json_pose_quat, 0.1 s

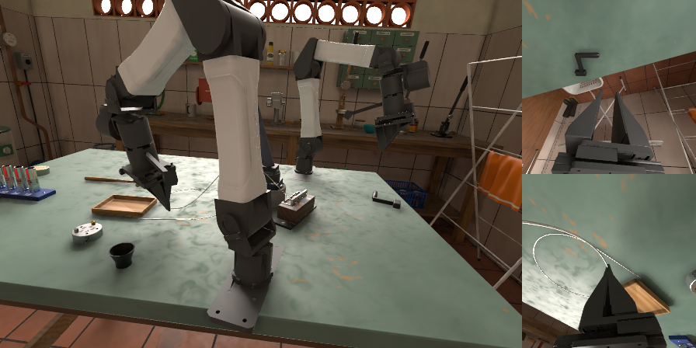R -178 -199 34, 4 23 -97, -39 -89 -23, 0. L 299 213 147, 29 -10 -95, 36 93 2, 22. Camera 163 -642 301, -26 91 -32, 95 29 6
{"right": {"position": [-0.178, -0.199, 0.034], "rotation": [0.117, -0.973, 0.197, 0.005], "gripper": 0.000}, "left": {"position": [0.299, 0.213, 0.147], "rotation": [0.155, 0.184, 0.970, -0.020], "gripper": 0.022}}

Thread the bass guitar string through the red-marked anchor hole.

{"right": {"position": [-0.164, -0.194, 0.025], "rotation": [0.092, -0.971, 0.210, -0.067]}, "left": {"rotation": [0.155, 0.185, 0.970, -0.021]}}
